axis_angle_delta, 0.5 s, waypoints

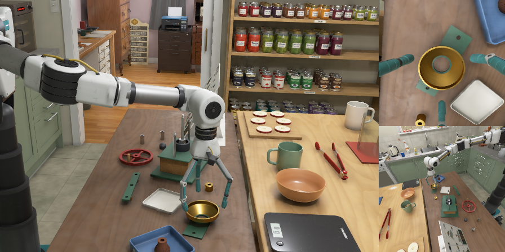R 699 -393 70, 0 0 -100, -91 40 0, 113, tips 0 -63 200, 55 32 199, -55 31 200. Base. Camera 564 -1395 700, 8 93 -37, 100 -8 3

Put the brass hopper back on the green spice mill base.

position: 0.0 0.0 -2.1; gripper: 11.3; thumb: 0.0 0.1 0.0; index: -0.1 0.0 0.0; middle: 0.1 0.0 0.0
base: 0.0 0.0 0.0
